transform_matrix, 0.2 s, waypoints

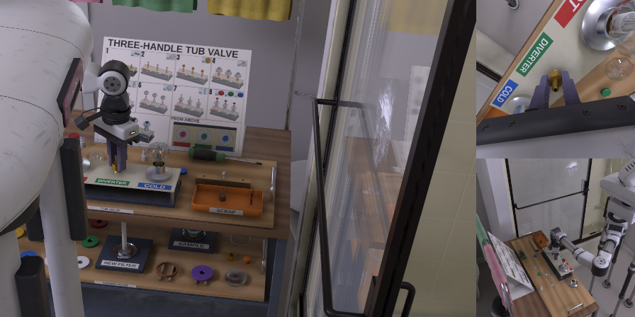R 585 -196 931, 0 1 -100, 71 71 0, 21. Base. Camera -644 -339 1700, 85 -10 -52, -8 -99 7
matrix: -0.707 0.707 -0.004 0.585 0.707 0.707 0.008 -0.196 0.008 0.003 -1.000 0.931; gripper: 0.021
base: 0.000 0.000 0.000

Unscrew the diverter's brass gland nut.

matrix: -0.863 0.506 -0.006 0.585 0.506 0.863 0.006 -0.195 0.008 0.003 -1.000 0.931; gripper: 0.015
